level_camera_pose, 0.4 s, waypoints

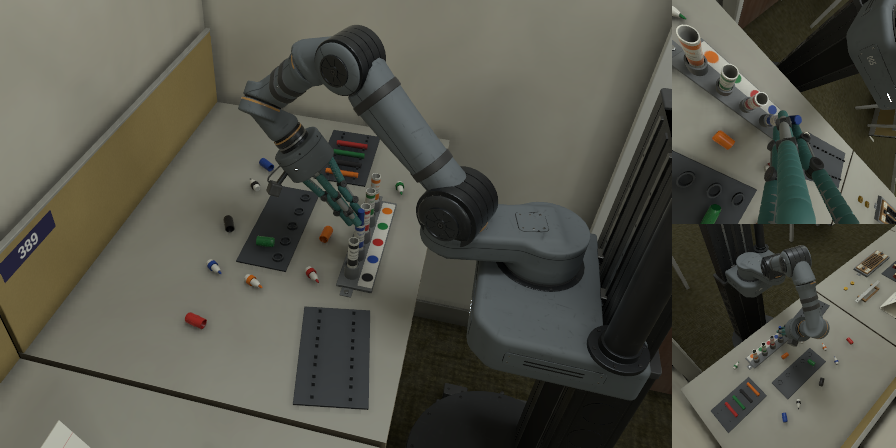R 64 841 973, 61 78 -17, 75 -63 -21, 17. Base. Camera 1705, 2 66 75, 100 -3 0
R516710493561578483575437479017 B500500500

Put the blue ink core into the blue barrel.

R516710493560578483575437479027
